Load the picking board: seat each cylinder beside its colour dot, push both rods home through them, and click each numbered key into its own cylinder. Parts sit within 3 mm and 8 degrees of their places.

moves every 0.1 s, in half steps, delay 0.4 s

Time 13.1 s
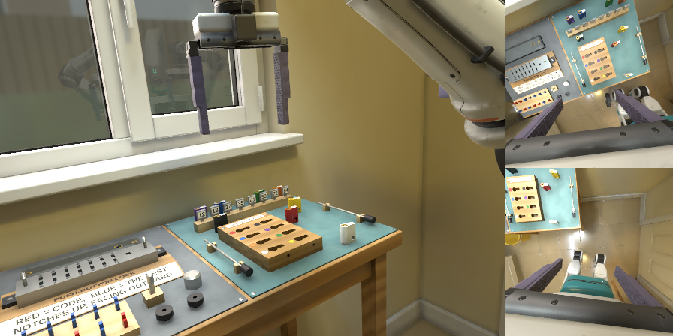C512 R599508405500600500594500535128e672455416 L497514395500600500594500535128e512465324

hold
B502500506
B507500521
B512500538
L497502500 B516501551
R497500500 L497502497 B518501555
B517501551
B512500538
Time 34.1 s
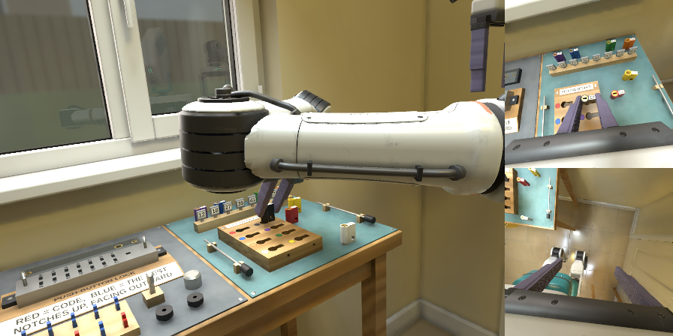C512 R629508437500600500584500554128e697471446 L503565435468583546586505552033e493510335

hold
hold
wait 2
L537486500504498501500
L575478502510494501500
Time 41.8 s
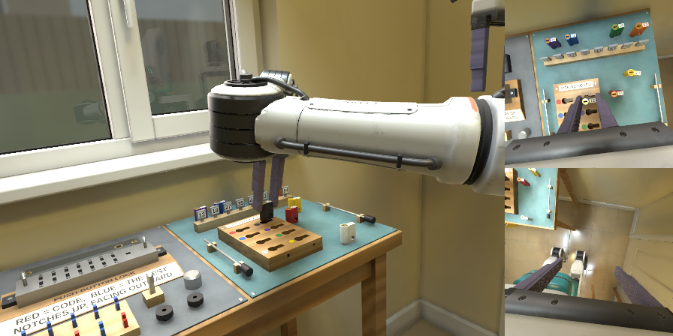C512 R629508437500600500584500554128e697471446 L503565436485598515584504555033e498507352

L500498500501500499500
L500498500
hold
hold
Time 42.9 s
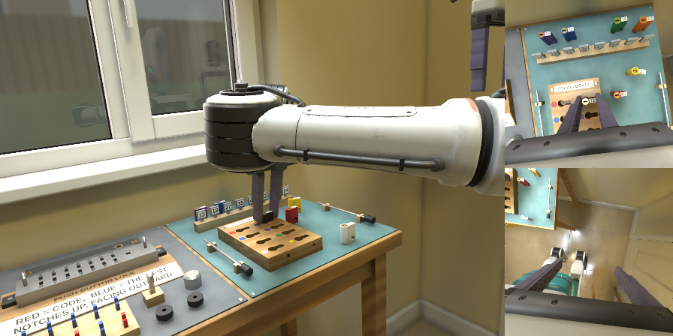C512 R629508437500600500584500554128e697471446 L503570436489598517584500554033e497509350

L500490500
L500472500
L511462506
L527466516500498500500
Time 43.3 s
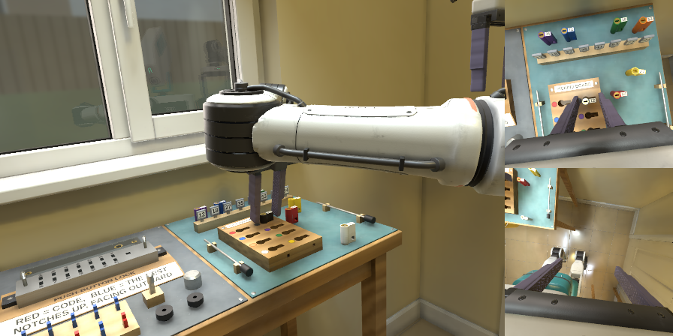C512 R629508437500600500584500554128e697471446 L503569436488598517584500554048e497509350

L545482531500494500500
L566502547500492500500
L565516545
L541520530500498500500
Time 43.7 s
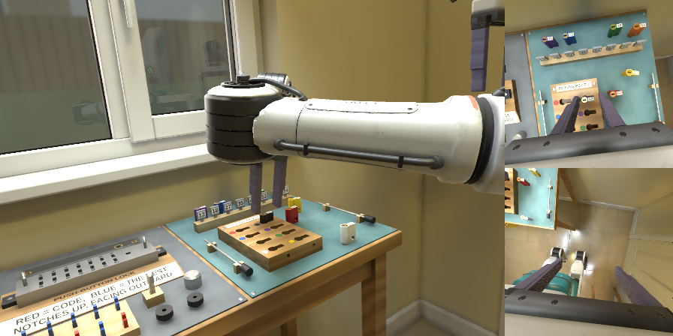C512 R629508437500600500584500554128e697471446 L505563437488598518584500555048e498506352

L518514513500498500500
L507506504
L501502501
hold
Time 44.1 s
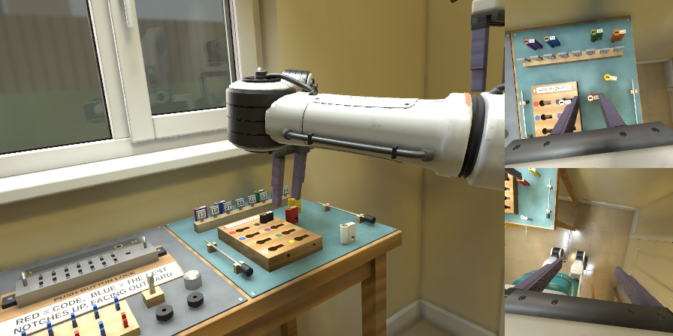C512 R629508437500600500584500554128e697471446 L517565446488598517582500558048e504506363

hold
hold
hold
L499500499
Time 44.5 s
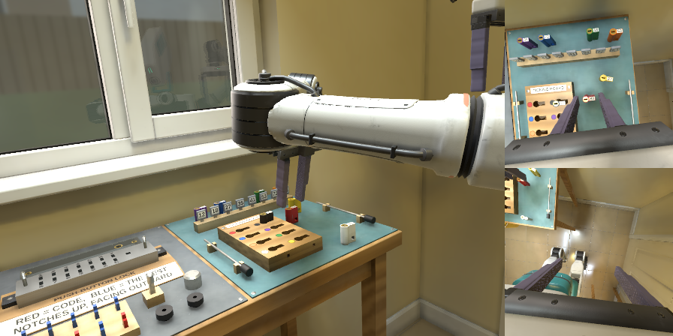C512 R629508437500600500584500554128e697471446 L518565446487598517581500558048e504506364

hold
hold
hold
hold
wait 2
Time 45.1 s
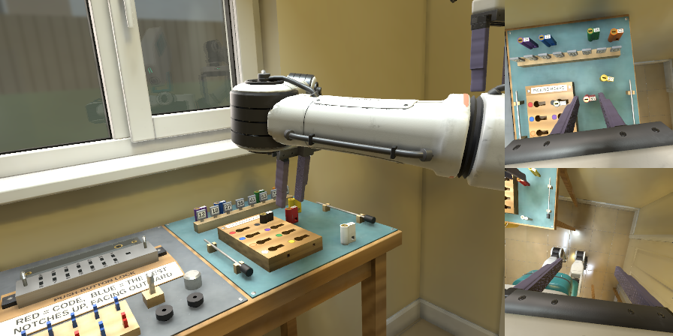C512 R629508437500600500584500554128e697471446 L518565446487598517581500558048e504506363

L500506500500502500500
L500514500500504500500
L500524500
L500530500
L500520500
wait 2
L501500499500500500460
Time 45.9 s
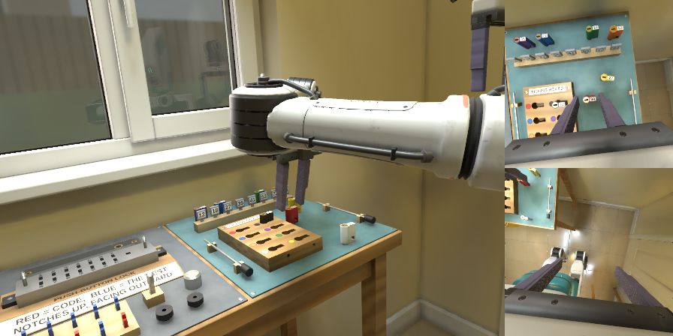C512 R629508437500600500584500554128e697471446 L518569446488598517582500557048e504508363

L500502500500500500460
L500500500500500500460
L500500500500500500460
L501500501500500500490
L501500501500500500490
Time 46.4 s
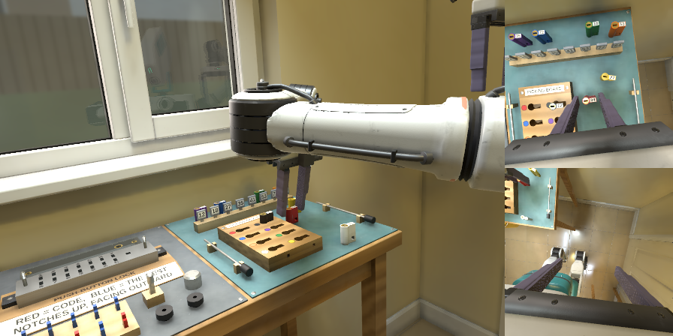C512 R629508437500600500584500554128e697471446 L518571446488598517582500557048e504509363

L500494500500500500490
L493466496
L482436487
L459424473499502501500
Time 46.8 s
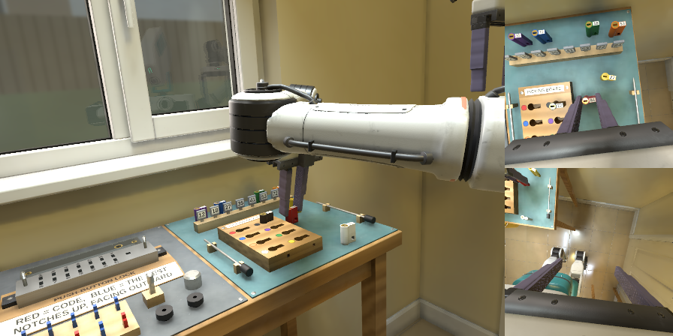C512 R629508437500600500584500554128e697471446 L518571446488598517582501557033e504509363

L438430457
L421452449497502503500
L414478442
L415512443499502504500
